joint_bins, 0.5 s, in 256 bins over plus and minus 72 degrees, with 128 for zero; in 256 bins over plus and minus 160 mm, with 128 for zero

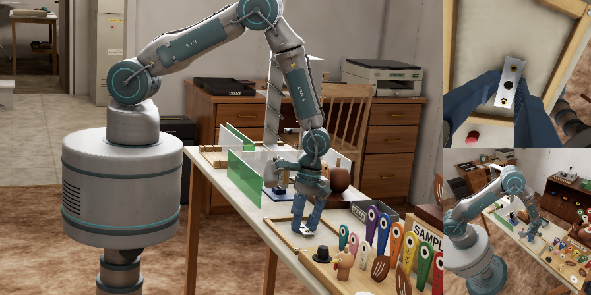R joints 53 51 106 -7 28 -116, 318 -410 13, -10 4 -99, -93 35 11, 29. Torso joints 204. Base. Camera -861 -1468 658, 62 74 -26, 78 -63 7

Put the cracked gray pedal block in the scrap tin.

128 124 130 128 130 128 125 128 128 128 128
